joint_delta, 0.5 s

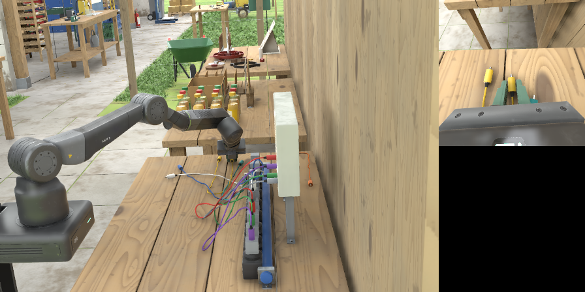R joints -50 89 11 36 53 -60, 580 707 16, -6 67 -74, 100 8 0, 18. Torso joints 503. Base. Camera 742 -1509 794, -9 95 -31, 100 7 -7

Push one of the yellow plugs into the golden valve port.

R500483511497505505482 B500500500
